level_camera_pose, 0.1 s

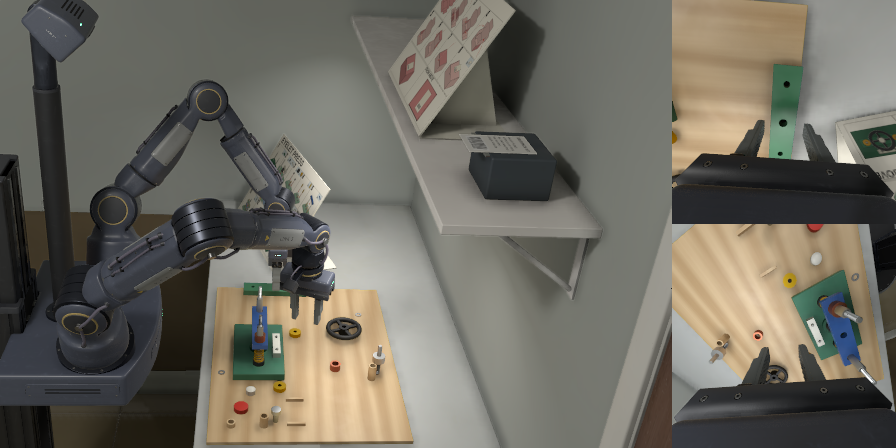R 13 1031 1514, 3 99 11, -95 0 30, 41. L -70 1142 1836, 0 100 0, -7 0 100, 55. Base. Camera 1190, 4 47 88, 100 -8 0
R503758628503599511405500530041 L482786709500600500493500600055 B500500500

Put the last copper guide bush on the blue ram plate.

R512767630505599513406500535041
